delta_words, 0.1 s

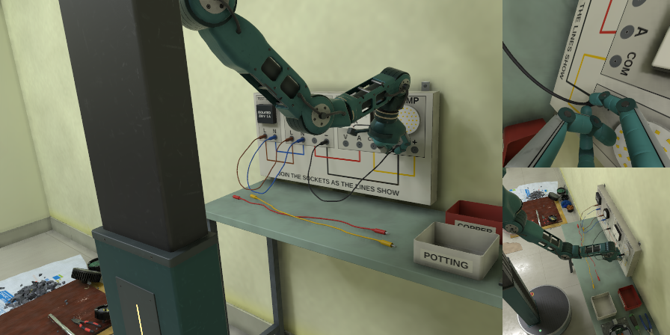R 385 319 1217, 33 70 63, 63 -66 41, 23, tips 0 30 106, 12 7 152, -13 7 152. Base. Camera 1357, -2 26 96, 100 9 0

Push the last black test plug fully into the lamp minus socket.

R right 0 open 14i510506500m490506500 B500500500
